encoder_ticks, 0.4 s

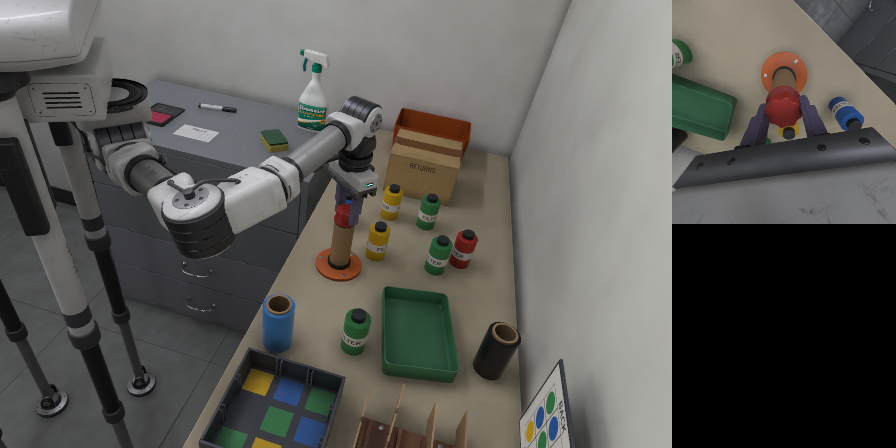R joints 74 96 -77 108 -81 100 -160, 680 -155 154, 0 0 -100, -28 96 0, 41. Torso joints 584. Base. Camera 366 -893 742, 29 74 -61, 95 -29 11
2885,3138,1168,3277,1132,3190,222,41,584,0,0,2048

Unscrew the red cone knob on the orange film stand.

2883,3141,1166,3276,1131,3192,223,54,584,0,0,2048
